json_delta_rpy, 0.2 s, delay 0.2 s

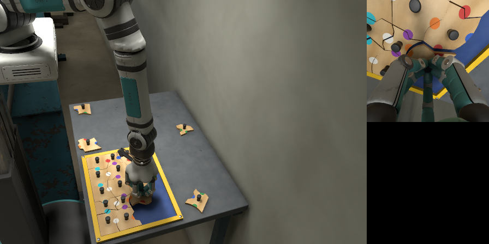R 378 -297 893, 0 0 -100, 93 -37 0, 10, tips 0 -13 145, 12 -4 146, 7 10 145, -8 11 145, -13 -4 145. Base. Camera 219 -977 1751, 31 73 -62, 94 -32 9

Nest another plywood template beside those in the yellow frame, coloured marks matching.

{"arm": {"position": {"x": -1.4, "y": 0.8, "z": -4.7}, "grip": 0.00}}
